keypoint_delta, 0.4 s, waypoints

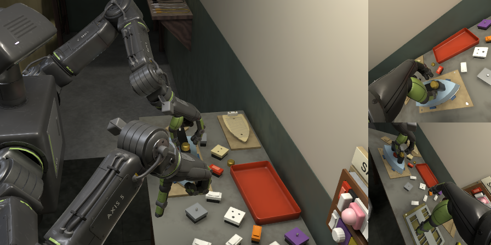R 9 570 592, 0 100 1, 72 0 70, 96, tips 15 -12 123, 23 106 124, 6 106 125, -10 40 66, -21 39 60. L 21 643 888, 0 100 -1, -93 -1 -38, 36, tips 15 -21 124, 24 -72 125, 7 -73 125, -10 -41 65, -22 -40 59. Base. Camera 782, 1 55 84, 100 -3 0

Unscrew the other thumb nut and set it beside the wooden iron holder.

R500500500t500500500i500500500m500500500r500500500l500500500 L500501499494499547502500459t500500500i500500500m500499500r500500500l501501501 B500500500
